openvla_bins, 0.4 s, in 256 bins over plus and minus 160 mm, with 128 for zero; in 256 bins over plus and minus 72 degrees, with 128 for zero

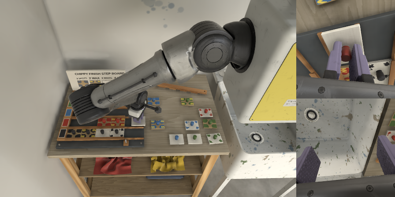R 561 8 963, -14 68 72, -95 10 -28, 94. L -50 100 1077, 0 67 74, -40 68 -62, 16. Base. Camera 1743, 0 -67 -74

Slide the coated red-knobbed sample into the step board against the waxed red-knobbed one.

128 128 128 128 128 128 255 123 125 133 128 128 128 1 128 128 128
